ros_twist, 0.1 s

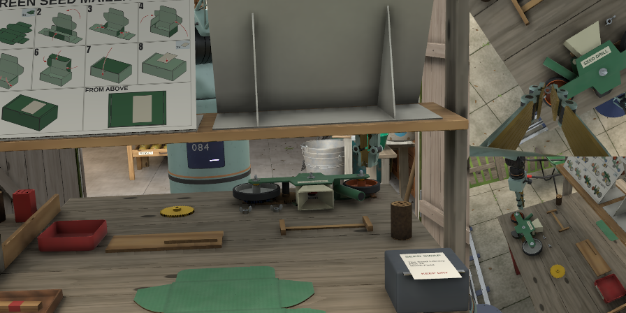R 613 461 969, -1 0 -100, -62 -78 1, 15. Camera 2398 171 1363, -98 -3 -21, -2 100 -5

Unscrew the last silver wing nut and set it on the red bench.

twist: {linear: {x: 0.122, y: 0.028, z: -0.037}, angular: {x: -0.01, y: 0.03, z: -0.69}}
gripper: {position: 0.001}
